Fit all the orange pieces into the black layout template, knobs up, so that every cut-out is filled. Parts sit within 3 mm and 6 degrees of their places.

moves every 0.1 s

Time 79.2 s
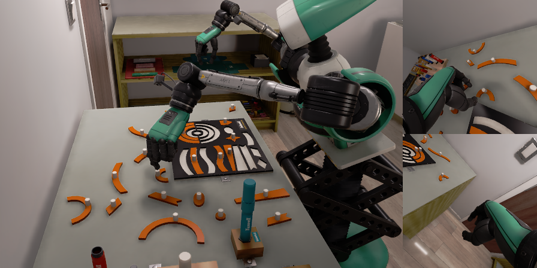C528 R509608603501600501408501461015t515525624i515568625m506544574r491540565l479539559e595600647 L477621439500600499565501576016t515474625i515432626m506456574r490460566l478461559e565568410

L448500466500521501500e492510501
L447500467500522501500e487513504
L447499467500522501500e484514507
L448500468500521501500e478514513
L449500468500520502500e474514519
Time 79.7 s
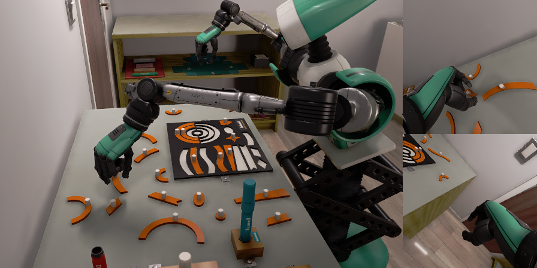C528 R509608602500600501408501461015t515525624i515568625m506544574r491540565l479539559e595600647 L452621422501600499588500548016t515474625i515432626m506456574r490460566l478461559e558574414

L456503473500517502500
L464505478500514501500
L477507486500509501500
L488507493500505501500
L495505498
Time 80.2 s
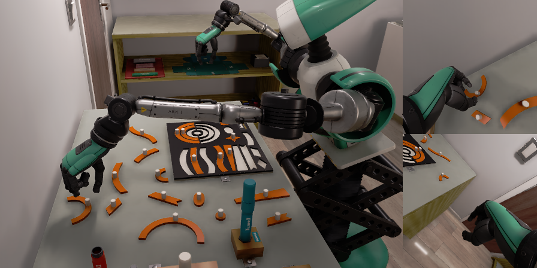C528 R509608603501600501408501461015t515525624i515568625m506544574r491540565l479539559e595600647 L439623414500600499595500532016t515474625i515432626m506456574r490460566l478461559e547581423

L499504500
hold
L500502500
hold
hold
